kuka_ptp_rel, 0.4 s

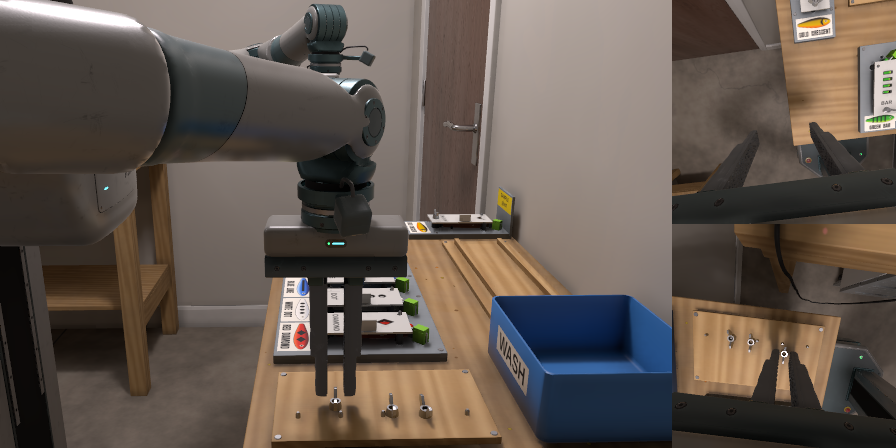R joints 116 71 -119 129 -87 81 -33, 447 -378 31, 0 0 -100, -100 2 0, 16. L joints 93 63 -73 128 104 -105 68, 449 324 135, 0 0 -100, 2 -100 0, 80. Torso joints 624. Base. Camera 427 -909 350, 4 96 -28, 100 -4 0

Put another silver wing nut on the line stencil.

R: PTP_REL {A1 -0.59, A2 -0.12, A3 -0.10, A4 -0.07, A5 -0.39, A6 -0.30, A7 0.39}
